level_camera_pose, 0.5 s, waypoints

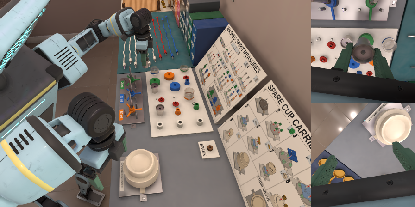R -138 518 279, 0 100 0, 41 0 91, 110. L -76 592 878, 0 100 1, 12 -1 99, 39. Base. Camera 755, -3 71 70, 100 4 0
R465629320500600500541500591110 L481648470500600501512499599039 B500500500

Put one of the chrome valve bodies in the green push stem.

R466629320500600500541500591110 L462644473499600500493500600033
